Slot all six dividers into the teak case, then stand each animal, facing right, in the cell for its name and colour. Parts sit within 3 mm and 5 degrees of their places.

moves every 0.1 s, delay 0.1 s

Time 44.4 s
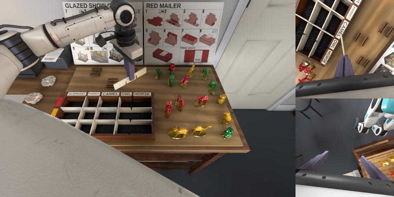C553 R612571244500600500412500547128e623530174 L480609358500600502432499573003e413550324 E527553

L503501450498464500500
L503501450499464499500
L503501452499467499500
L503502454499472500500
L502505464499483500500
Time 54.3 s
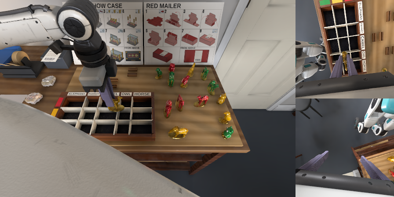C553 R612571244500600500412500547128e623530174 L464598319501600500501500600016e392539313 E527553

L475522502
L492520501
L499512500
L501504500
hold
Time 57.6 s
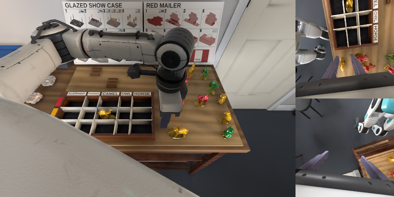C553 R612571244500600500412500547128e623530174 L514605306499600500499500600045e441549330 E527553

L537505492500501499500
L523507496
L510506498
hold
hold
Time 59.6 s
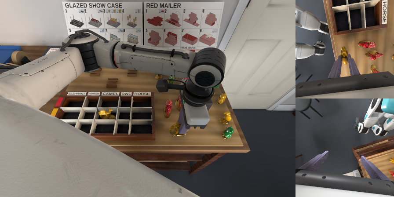C553 R612571244500600500412500547128e623530174 L528610302500600500501500600024e458554327 E527553

L474462504500486500500e477468509
L458482506499475501500
L454494507499468501500
L458499507499464501500
L461501506500463501500
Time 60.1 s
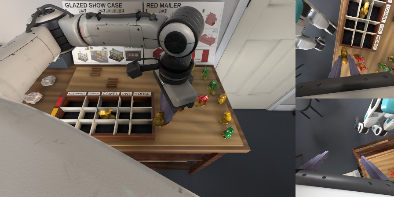C553 R612571244500600500412500547128e623530174 L510596305501600500462500592024e443542331 E527553

L461501506500464500500
L461500506500464500500
L461500506499463501500
L462500506499463501500
L462500506500464500500
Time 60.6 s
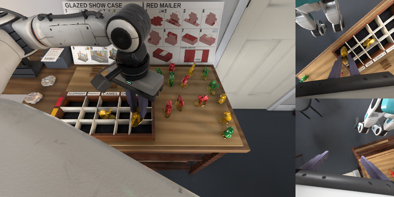C553 R612571244500600500412500547128e623530174 L489596308500600500411500546024e420542327 E527553

L461500506500464500500
L462500506500464501500e456491477
L462500506500464501500
L462500507500464501500
L461500506499464500500
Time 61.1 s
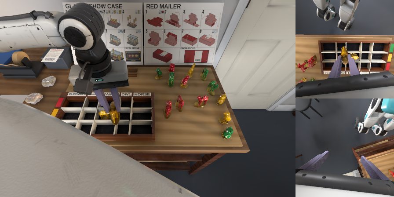C553 R612572244500600500412500547128e623530174 L468597312500600500402500479024e396540315 E527553

L462500506500464500500
L462500506500464500500
L462500506500464500500
L461500507500464501500
L461500506500464501500
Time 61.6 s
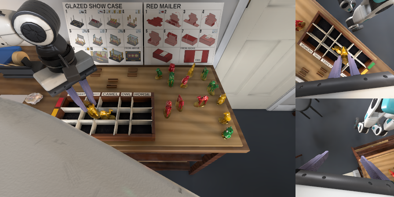C553 R612572244500600500412500547128e623530174 L447597315500600500439500421024e376534294 E527553

L461499506500464500500
L460501506500465500500e486491460
L457509507500473501500e488492461
L459517507500482501500e492491467
L474521504500491501500e496492482
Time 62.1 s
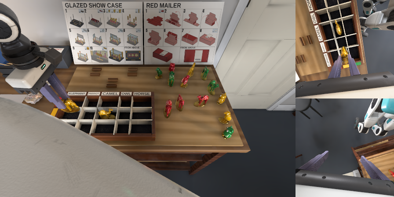C553 R612571244500600500412500547128e623530174 L424599319500600500495500400024e367527272 E527553

L491521501e499498497
L500513501
hold
hold
hold
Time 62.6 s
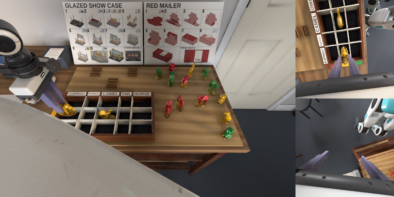C553 R612571244500600500412500547128e623530174 L420607320499600500499500400024e367526269 E527553

L500508499500499499500
L500516500500498499500
L500519500
L501518500
L501514500
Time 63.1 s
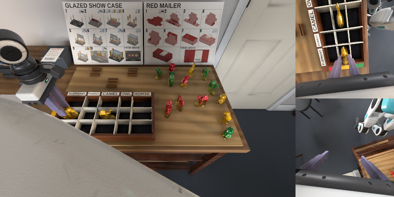C553 R612571244500600500412500547128e623530174 L420613319500600500501500400024e367525270 E527553

L500509500501499500510
L500504500500499500509
L500501500500500500500
hold
hold
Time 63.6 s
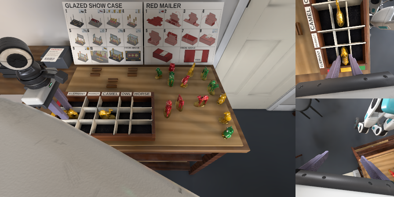C553 R612571244500600500412500547128e623530174 L420617320500600500502500400033e367526271 E527553

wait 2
L500488500
L503477500500501500500
L517474501500504500500
L533477504500508500512
L547487506500518500500
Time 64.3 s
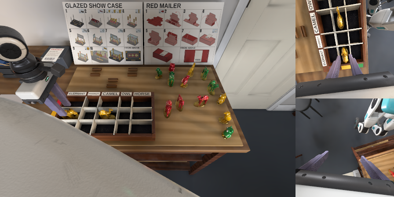C553 R612571244500600500412500547128e623530174 L423609320500600500499500400033e367526272 E527553

L555496506500528500500
L558500506500533500500
L559500506500534500500
L559500507500534500500e542519555
L559500506500534500500
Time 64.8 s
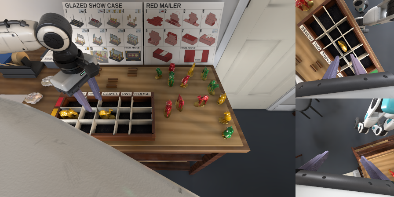C553 R612571244500600500412500547128e623530174 L452605323500600500451500413045e381537300 E527553

L558500506500534500500
L558501506500534500500
L559500506500534499500
L559500506500534499500
L558500506501534499500
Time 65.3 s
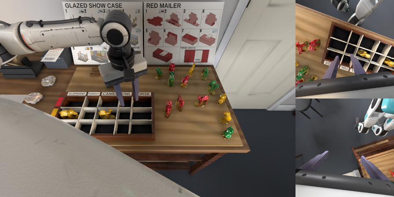C553 R612571244500600500412500547128e623530174 L484605326499600500408499461045e410545323 E527553

L557500506501533499500
L554500505500528499500e553497510
L549502505500521499500
L536505504501512499500
L522507502
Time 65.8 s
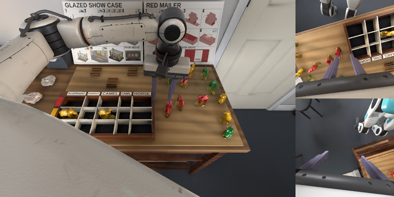C553 R612571244500600500412500547128e623530174 L514605329499600499401500515045e440545330 E527553

L510505501500501499500
L503502501
hold
hold
L499513499
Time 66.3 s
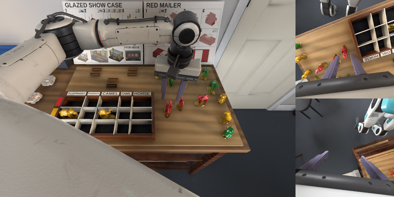C553 R612571244500600500412500547128e623530174 L520607330500600500402500520045e446546330 E527553

L498525499
L498526499
L500519500501499500460
L501510500501500500460
L500503500500500500460
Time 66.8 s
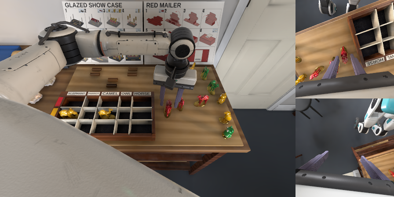C553 R612571244500600500412500547128e623530174 L520617329500600500402500519045e445551329 E527553

hold
hold
L500500500500500500474
L500498500
L500488500
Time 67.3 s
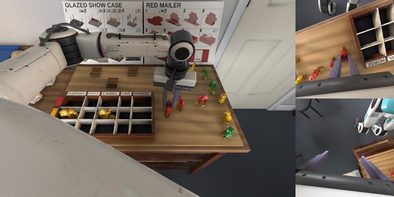C553 R612571244500600500412500547128e623530174 L520618329500600500402500519024e445551329 E527553

L500475500
L499461500
L494452500500499500500e496475504
L475461501500492500500
L455477502500483500500
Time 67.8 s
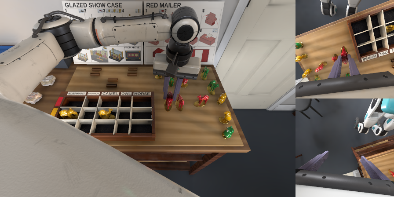C553 R612571244500600500412500547128e623530174 L519602329500600500402500518023e444543331 E527553

L443491502499474500500
L440498502499469501500
L440501502499466501500
L440501502499465501500
L440501502499466500500e443493472
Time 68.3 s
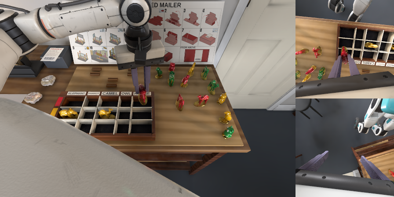C553 R612571244500600500412500547128e623530174 L490596331501600501405501470023e416541326 E527553

L441501501499467500500
L441500502500466501500
L441500502500466501500
L441500502500467500500
L440500502499467500500
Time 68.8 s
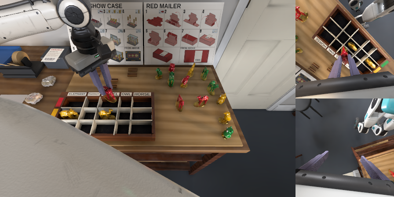C553 R612572244500600500412500547128e623530174 L457597332500600500442501418023e386538307 E527553

L440500502499467501500
L442502502500469501500
L449510502500478501500e482491462
L459518502500488500500e488495470
L477521502
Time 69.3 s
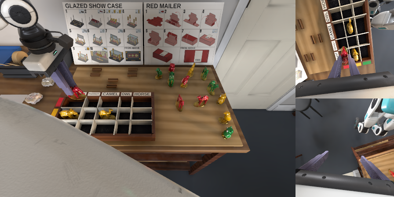C553 R612571244500600500412500547128e623530174 L426599333500600500495500400023e370530282 E527553

L492520500500499501500
L499512500
L501503500
hold
hold
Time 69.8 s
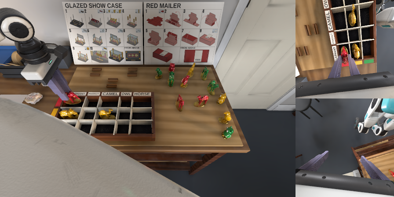C553 R612571244500600500412500547128e623530174 L420607333500600500500500400023e369529279 E527553

L501508501
L501516501500499500500
L500519500
L500518500
L500514500
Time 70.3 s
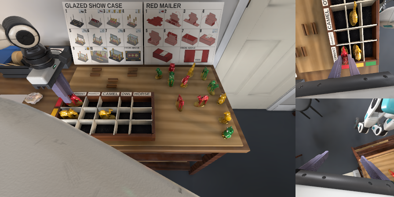C553 R612571244500600500412500547128e623530174 L420612334500600500501500400023e370530280 E527553

L500509500500500500510
L500505500500500500509
hold
L500501500
hold
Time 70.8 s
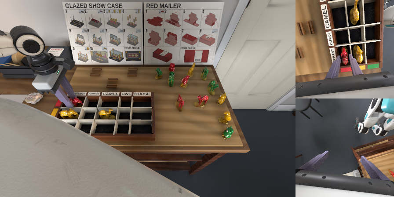C553 R612571244500600500412500547128e623530174 L420617334500600500500500400033e370530281 E527553

hold
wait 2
L500487500
L501472500
L509458499
L518450498
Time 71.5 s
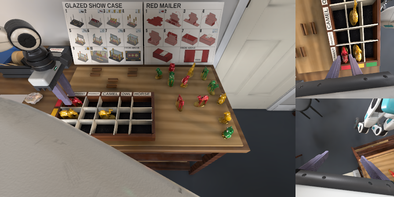C553 R612571244500600500412500547128e623530174 L420611334500600500501500400032e370529280 E527553

L527448498
L534450497
L536452496
L535455497
L528465498
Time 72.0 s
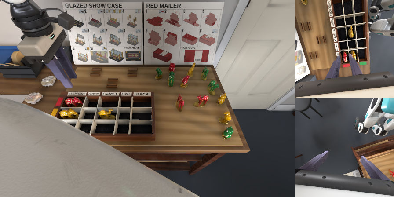C553 R612571244500600500412500547128e623530174 L435584332500600500500500400032e374532291 E527553

L519477498
L510488499
hold
hold
hold
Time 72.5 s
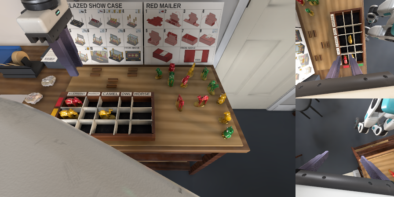C553 R612571244500600500412500547128e623530174 L444572331500600500500500400032e381533301 E527553

B500500503
B500500510
B500500519
L499500500 B500500530
R499500501 L499500500500499500500 B500500540
B500500549
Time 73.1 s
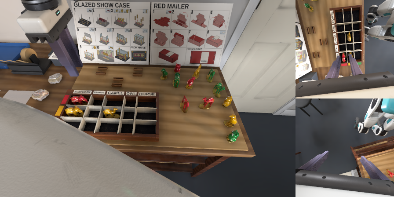C553 R612571244500600500412500547128e623530174 L444572331500600500500500400032e381533301 E527553

B500500557
L499500499 B500500564
R500500501 B500500569
B500500573
B500500577
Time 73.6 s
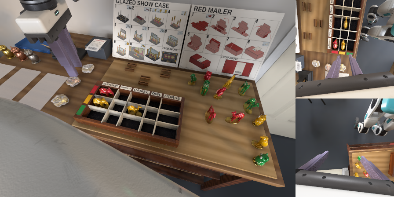C553 R612571244500600500412500547128e623530175 L443572331500600500501500400032e381533301 E527553

B500500579
B500500579
B500500577
B500500575
B500500571
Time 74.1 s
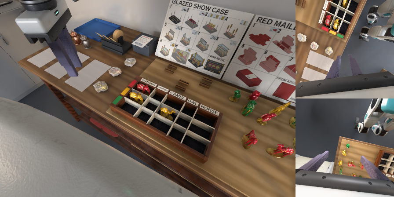C553 R612571244500600500412500547128e623530175 L443572331500600500501500400032e381533301 E527553

B500500566
B500500559
B500500551
R500500499 B500500543
L501500500 B500500534
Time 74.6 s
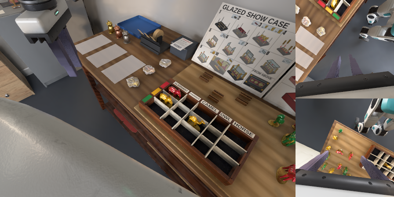C553 R612571244500600500412500547128e623530175 L443572331500600500501500400032e381533301 E527553

B500500524
R501500499 B500500514
L501500501
hold
hold
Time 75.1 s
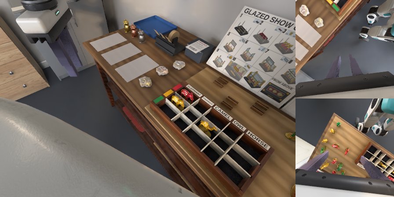C553 R612571244500600500412500547128e623530174 L444572331500600500501500400032e381533301 E527553

hold
hold
E495500
E476500
E445500
E411500
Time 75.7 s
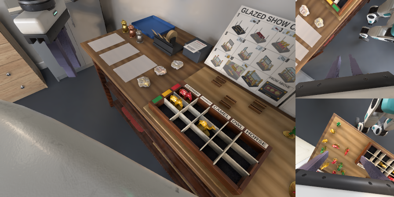C553 R612571247500600500410500544128e625530178 L441572330500600500504500400032e379533298 E526553

E383500
E369500
E369500
E386500
E415500
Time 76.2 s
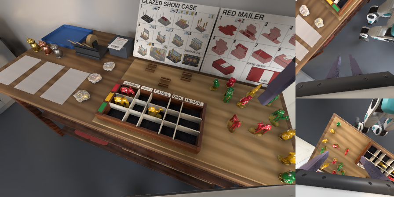C553 R583571307500600500401500487128e632530257 L395572281500600500559500419032e361533220 E492553

hold
hold
hold
hold
hold
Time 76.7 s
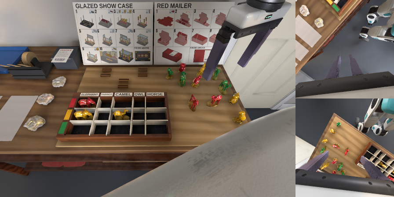C553 R557571329500600500409500458128e618530295 L384572249500600500580500440032e370533181 E475553

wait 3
R499501501500501500500
R498505503500502500500
R497509505500504499500
R495513508501506499500e497504506
R493517509501507500500e496507507
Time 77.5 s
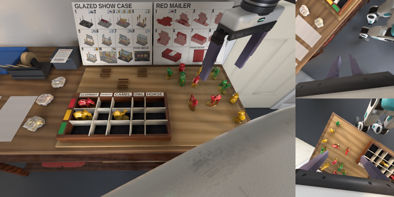C553 R555574330501600500407501462128e618530296 L384572248500600500580500440032e370533181 E475553

R493520510500508500500e496510508
R492522510500509500500e495510508
R491524509501509500500e495512507 Le500501501
R491525508501509500500e495513505 Le500499500
R492525506500509501500e495512504
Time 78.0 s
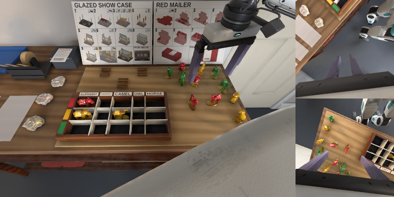C553 R551585336501600501403502478128e615534300 L384571249500600500580500440032e370533181 E475553

R493523505500509501500e497513502
R495520503500507501500e498510501
R496515502500505501500e499508500
R498509501500504500500e500505500
R499505500e500503500
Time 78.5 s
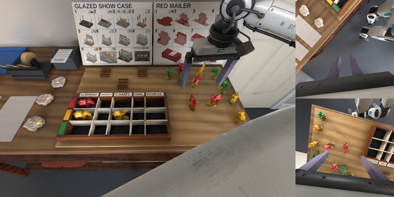C553 R548597337500600500400500491128e613542302 L384572249500600500580500440032e370533180 E475553

hold
hold
hold
R500504500500500500460
R500509500500500500460
R500511499500500500460
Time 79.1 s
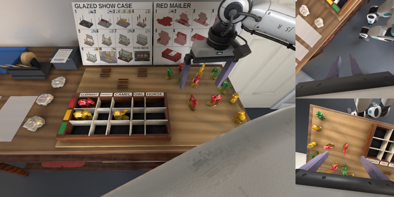C553 R548599337500600500400500492128e613542302 L384572248500600500580500440032e370533180 E475553

R500510499
R499510499500500500460
R500510499500500500460
R500510500500500500460
R500510500500500500460
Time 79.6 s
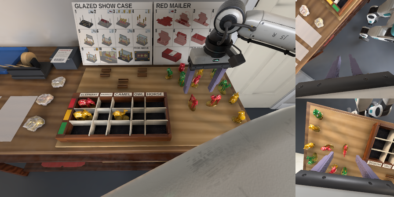C553 R548604337500600500400500492087e613543301 L384572248500600500580500440032e370533180 E475553

R499511499500500500460
R499513499500500500479
R500520499
R500527499
R500525500
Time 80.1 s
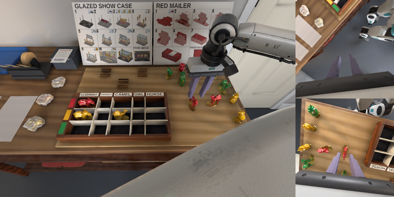C553 R548613337501600500400500492036e613545301 L384572248500600500580500440032e370533180 E475553

R500518500501500501464
R500510500
R500503500500500500500
hold
R500500500
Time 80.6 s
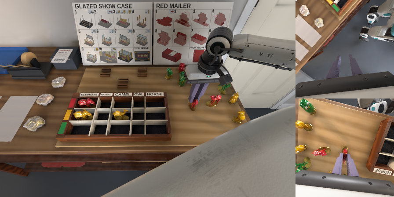C553 R548619337500600500400500492015e613547300 L384572249500600500580500440032e370533180 E475553

R500490500
R500476500
R498459500500501500500
R496451499500504500500
R492463499500516500500
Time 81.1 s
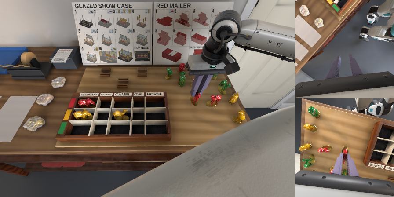C553 R547606337500600500400500494015e613545301 L384572248500600500580500440032e370533180 E475553

R488482499499529500500
R488493499499534500500
R490497499500535500500
R491498499500535500500
R490499499500535500500
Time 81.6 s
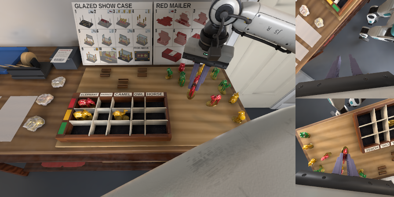C553 R542598336500600500412500547015e609545305 L384572248500600500580500440032e370533180 E475553

R490499499500535500500
R491499499500535500500
R491500499500536501500
R490500499500536501500e494500505
R490500499500535500500
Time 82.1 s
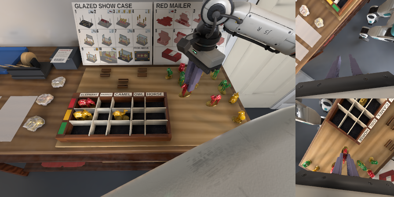C553 R536598335500600500461500592015e605547308 L384572248500600500580500440032e370533180 E475553

R490500499500535500500
R491500499500535500500
R491500499500535500500
R491500499500535500500
R490500499500535500500
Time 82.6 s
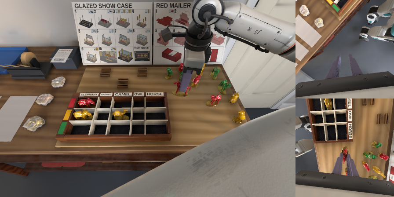C553 R531598335500600500526500597015e601549312 L384572248500600500580500440032e370533180 E475553

R490500499500536500500
R490500499500536500500e494497505
R491500499500535500500e495493505
R490500499500535500500e494497505
R490500499500535500500
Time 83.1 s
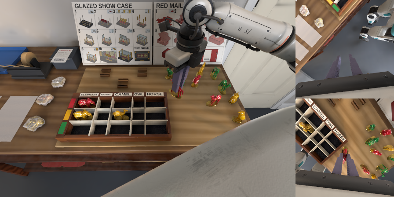C553 R526598334500600500580500559015e596548315 L384572249500600500580500440032e370533180 E475553

R491499499500535500500
R491499499500536501500e493498504
R490500499500536500500e494493505
R490500499500535500500
R490500499500535500500
